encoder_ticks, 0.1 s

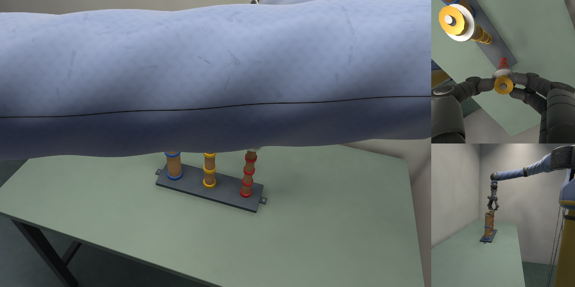R joints 83 137 -100 112 -74 -1 165, 43 -857 253, 0 0 -100, -17 -99 0, 25, tips 0 -26 158, 15 21 160, -15 22 160. Torso joints 828. Base. Camera -330 -358 859, 51 -49 -71, -68 -74 2
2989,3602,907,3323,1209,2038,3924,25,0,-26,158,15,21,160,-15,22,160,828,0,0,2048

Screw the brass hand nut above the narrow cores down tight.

2959,3596,909,3327,1233,2045,3910,29,0,-28,158,15,24,160,-15,25,160,827,0,0,2048
